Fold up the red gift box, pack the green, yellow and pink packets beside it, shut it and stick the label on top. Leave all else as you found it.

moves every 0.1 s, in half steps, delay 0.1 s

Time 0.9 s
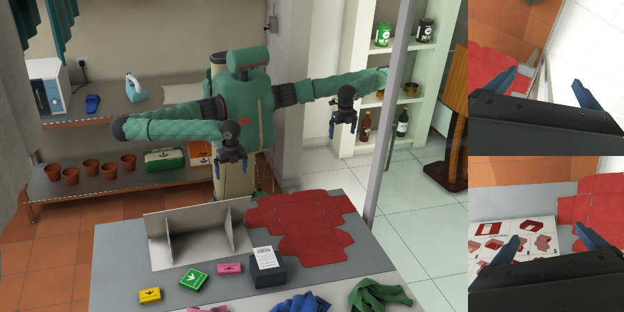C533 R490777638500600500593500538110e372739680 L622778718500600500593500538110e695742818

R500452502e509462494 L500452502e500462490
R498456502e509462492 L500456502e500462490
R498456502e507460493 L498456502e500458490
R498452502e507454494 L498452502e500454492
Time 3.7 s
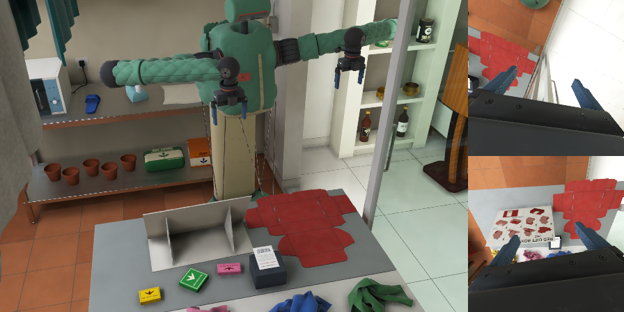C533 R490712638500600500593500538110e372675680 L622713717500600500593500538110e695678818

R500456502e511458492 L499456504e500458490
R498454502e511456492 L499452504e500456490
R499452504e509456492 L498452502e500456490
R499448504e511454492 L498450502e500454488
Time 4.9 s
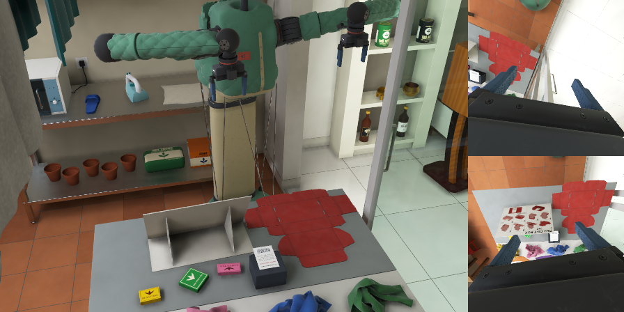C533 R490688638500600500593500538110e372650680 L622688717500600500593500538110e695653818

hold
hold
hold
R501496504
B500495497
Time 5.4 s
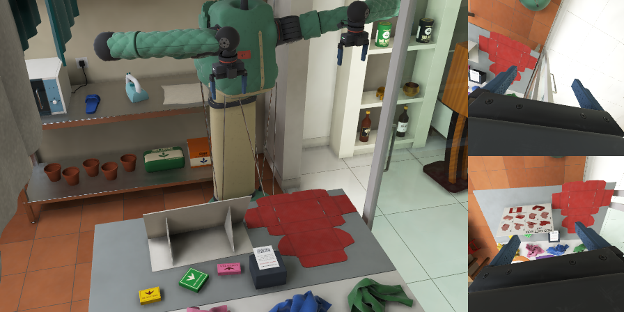C533 R490687638500600500593500538110e372650680 L622688717500600500593500538110e695653819

B500485492
B500473486
B500463480
L483492495 B499454475
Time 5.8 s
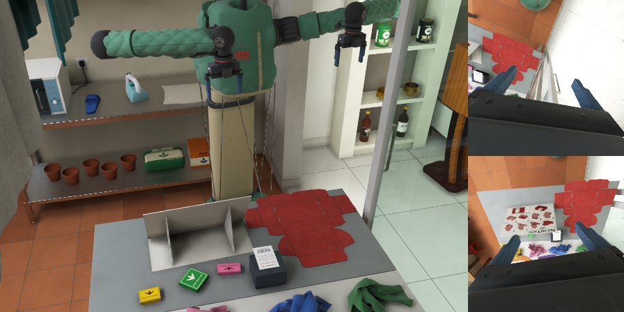C533 R480686637499600500594501535110e356651682 L614688712499600500594501535110e685652806

B499449472
B499447471
B499447471
B499452474
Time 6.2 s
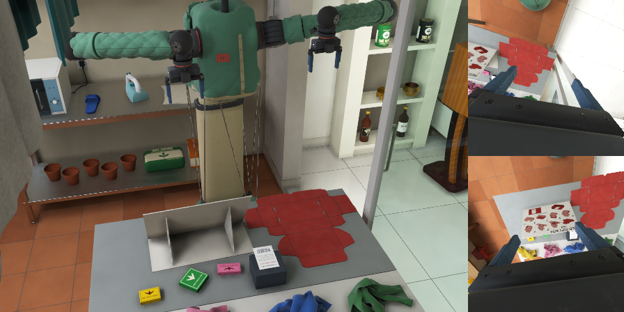C533 R441687630500600500596500527110e325650687 L581687694500600500596499527110e663653785

B500458477
B500466481
B500478488
B500490494
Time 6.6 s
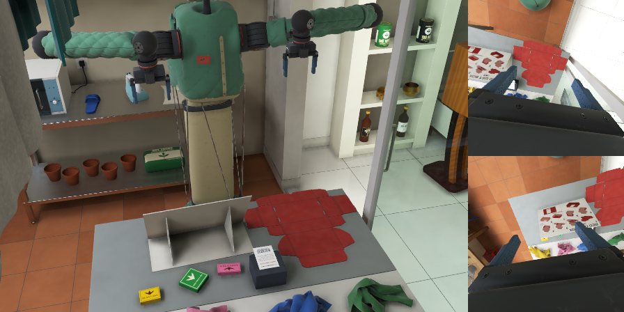C533 R415687629500600500598500521110e306650691 L558687684500600500598500521110e648653772

hold
hold
hold
hold
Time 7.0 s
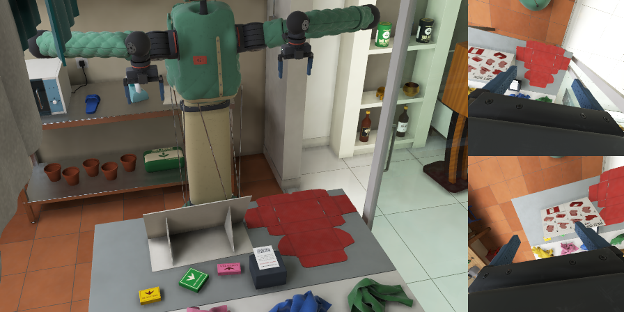C533 R414687629500600500598500521110e305650691 L558688684500600500598500521110e647653771

R488500500
hold
hold
hold
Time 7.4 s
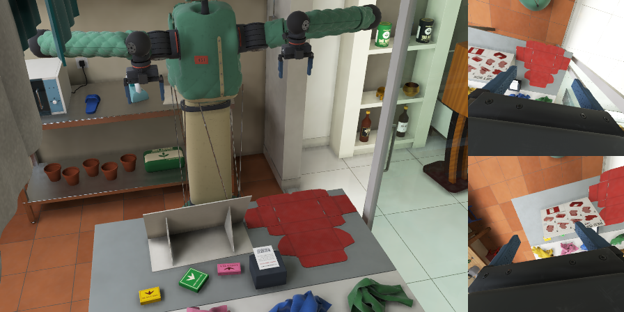C533 R413687629500600500598500521110e304650692 L557687683500600500598500521110e647653770

hold
R546508507508514488460 L478512494504482520460
R592520510519530474460 L448524484510464539460
R631530510529546463460e552512445 L431530471518448551460
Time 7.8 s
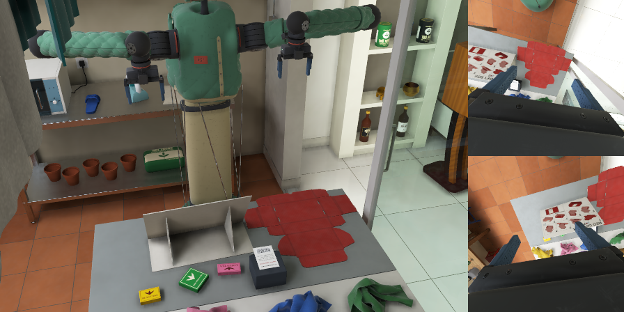C533 R419688630506600504599494514102e307651688 L553689683491600502595508529100e647655769

R655530512538558458460e561514439 L421526461524436560460e502532477
R662522512547564460460e563520436 L424516456531432561460e500532480
R662512514556568462460e565528436 L427504453535430560460e500534480
R656504514558570466460e565532440 L436498448540428559460e500536480
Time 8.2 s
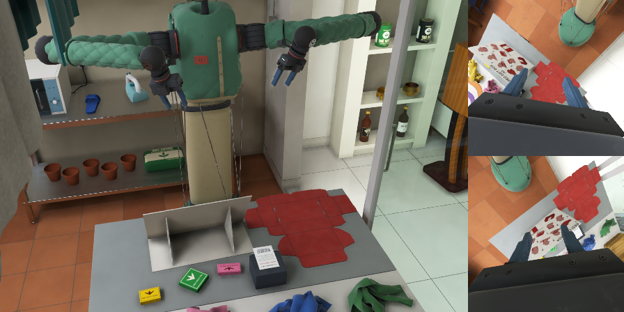C533 R451694631538589523589470467036e319654676 L538694674449586507563532571055e648662766

R642498506560568472471e563532447 L450492443542430557460e500534480
R638496499566568474500e565532446 L462490432546430556474e498534480
R628496488567564478500e565530450 L475488426549434551500
R622498479570564482500e566534452 L487492417553434552500
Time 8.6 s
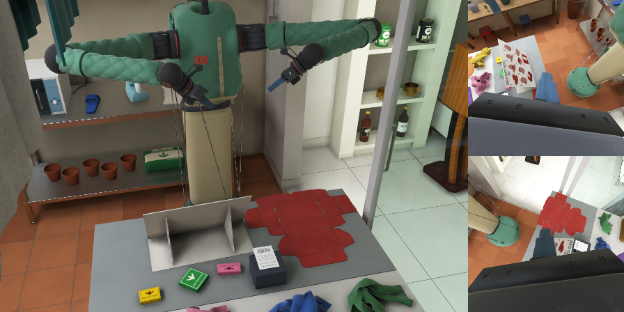C533 R481695631567566532556483419000e330659667 L528693660419559496509518598000e648667764

R615498473572562483500e563532457 L499494413553434552500
R607502466575562487500 L514500407555434552500
R600504461575560489500 L524506407557436550500
R593510457576558491500 L536514407559438551500
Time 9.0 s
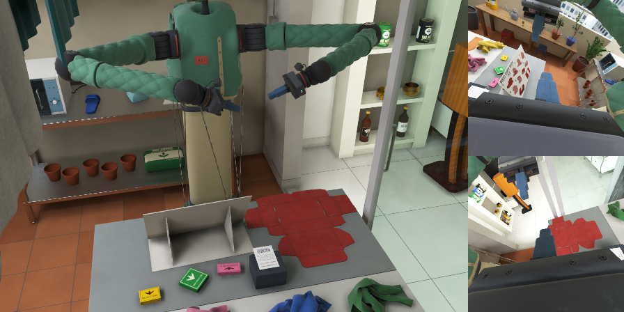C533 R505696624586543526515528405000e342663659 L530693641409532473464473589000e648673763

R584516450574556491500 L547522407557440552500e496522480
R579526445576558491500 L559534407559438551500e493518477
R572534443578558492500 L569544409559438551500
R564542444578554492500 L579556417557440552500
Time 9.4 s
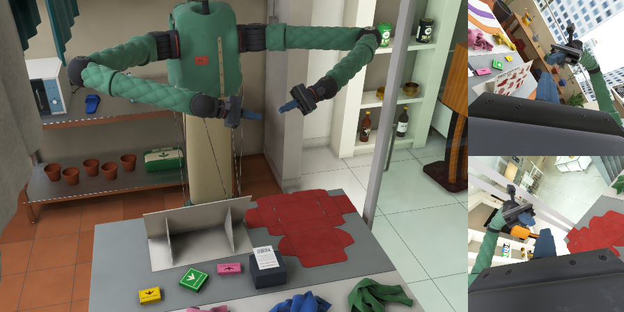C533 R524701613596528508484574435000e355666654 L541700621418517445453426547000e648677761

R560552441578554492500 L587566423557440552500
R553564440578556494500 L594580432558438554500
R546572444578558494500 L600592441558436554500
R538580447576560495500 L607606452558436554500
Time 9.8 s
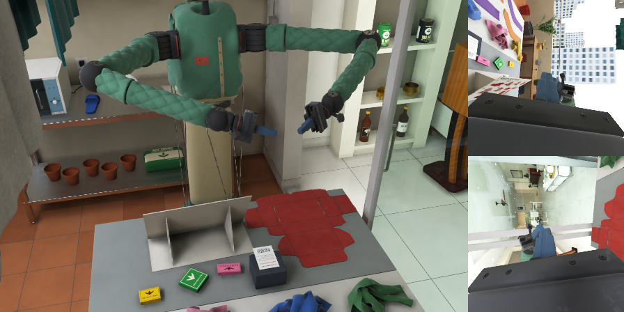C533 R536713600596525485474596495000e368668649 L560715605441518421478403493000e648680760

R531588453575558495500 L604608467553438551500
R525600460574560493500 L606620481555434552500
R518608470572560494500e574554483 L603624496553434551500
R510614478573564496500e576560485 L600634512553432551500
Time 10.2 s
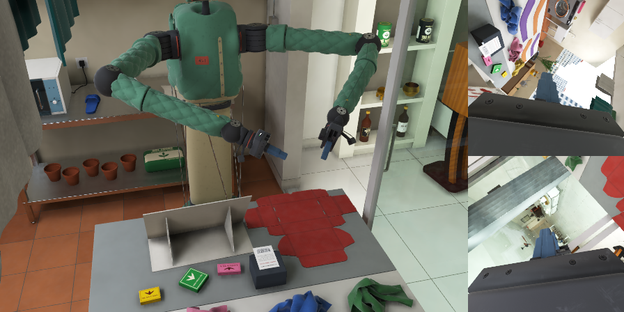C533 R543733591585536462489584554000e381675646 L583740598470535412527414456000e647682759

R505620487571566498500 L596640530553432549500
R498624500565566499500e572568492 L586636544550432547500
R492626512563568500500e571574496 L577638560550430545500
R487630525562572502500e569582500 L570638576551428543500
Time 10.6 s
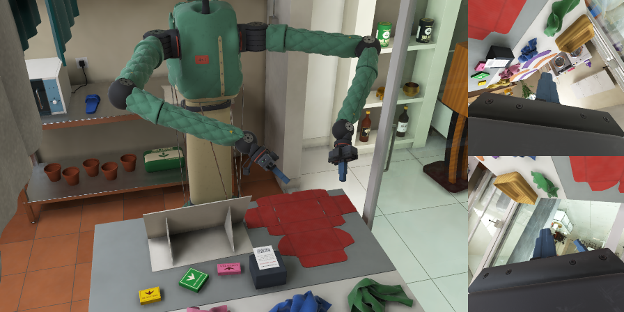C533 R544759588565557450525546585000e392689644 L603770605495562421575451456000e647687759

R481624538558572503500e568580503 L558630586553428540500
R473632557556576507500e571584506 L545632603555428540500
R471622567553578510500e571580510 L534620609552430536500
R470612582548580515500e578578515 L523594604547438529500
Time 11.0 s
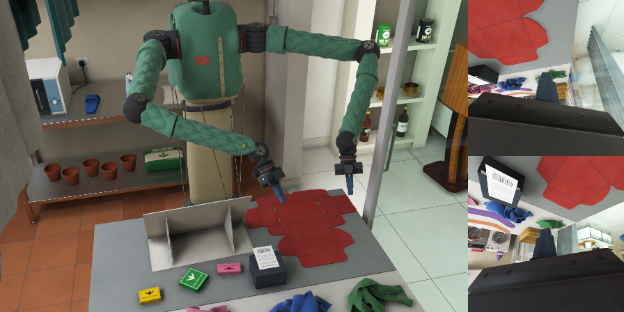C533 R541787597535580452569513572000e403704645 L615798624506587451599489492000e647691758

R464610595545580520500e573576518 L512578591539448523500
R468586592535568520500e569568519 L506562552523472512500
R470568582526556519500e557558519 L506558521
R473556546515532511500e534546516 L507558505
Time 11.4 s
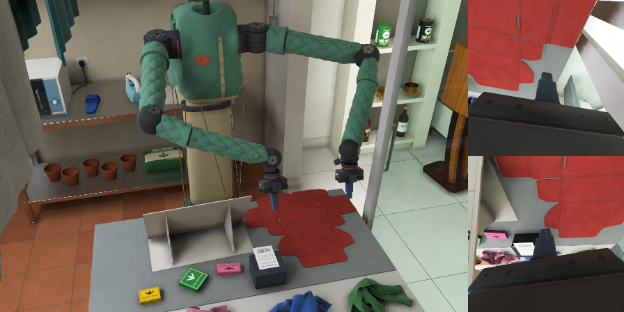C533 R534808616501595468595508529000e414717648 L619815638505597474598501522000e646695757

R471560516e515540511 L509564504500500498500
R468562494 L509564504
R468564494500500500500 L509552502
R471560496 L505528503
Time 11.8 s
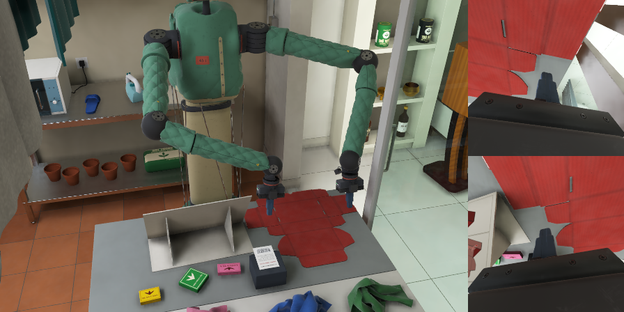C533 R529822619495596472597511520000e413724650 L621829639505597475598500522000e644702753

R473554497 L501508504
R484530499
hold
hold
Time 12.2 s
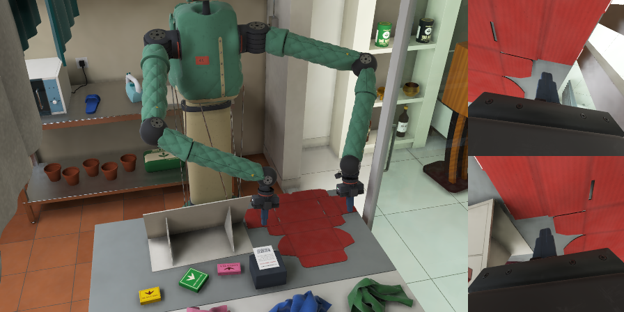C533 R524831618495596472597511520000e411729651 L622832639505597474598500522000e644702753

hold
hold
hold
L496494503
R495494503 L495492503
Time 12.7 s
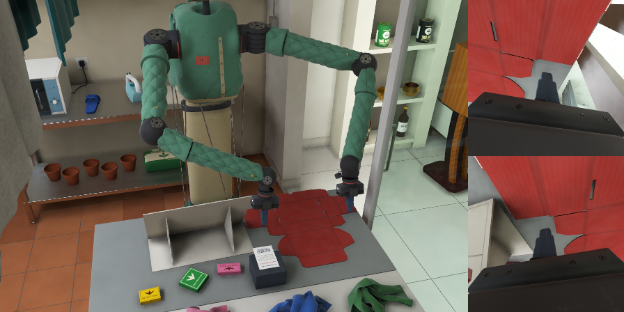C533 R524831618495596472597511520000e411729651 L622832639505597474598500522000e644702753

hold
hold
hold
hold
L496496501e492524491
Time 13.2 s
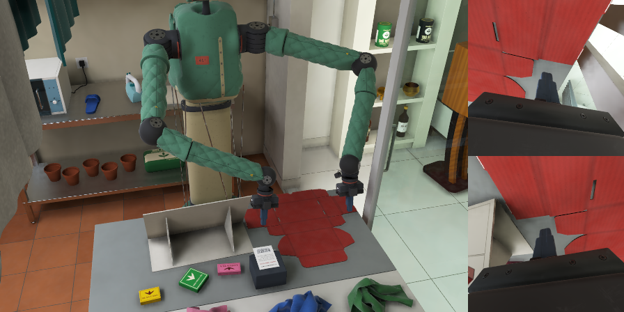C533 R524831618495596472597511520000e410729651 L621831639505597474598500522000e644702753

Le494538499
Le495544507
Le495546507
Le493546507
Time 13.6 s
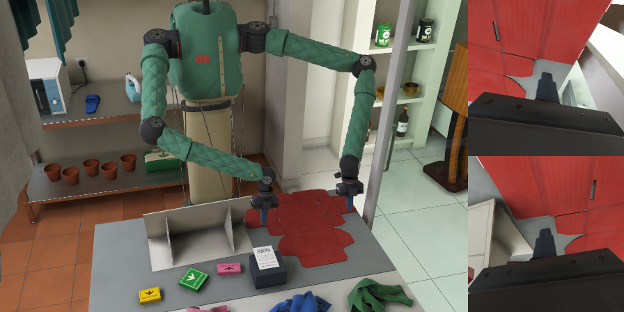C533 R524831618495596472597511520000e410729651 L621831639505597475598500522000e645709757

Le493544506
L498496502e493542506
Re517504503 Le491546506
Le489548506
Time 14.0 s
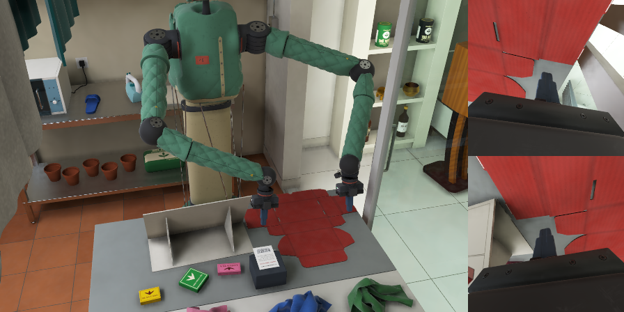C533 R524831618495596472597511520000e410728651 L621831639505597475598500522000e645716762

Le489546504
Le488546502
Le488546502
R498496500 Le486546503
